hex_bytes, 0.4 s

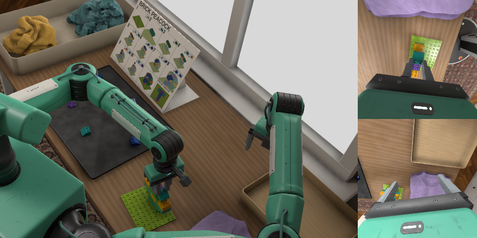R 352 947 765, 0 100 0, 81 0 -58, 110. L 56 1096 731, 0 100 -1, -87 0 -50, 24. Camera 1225, 7 73 68, 100 -10 0

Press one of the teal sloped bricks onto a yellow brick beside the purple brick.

8008008008008008000007F27FE880800800800FEF
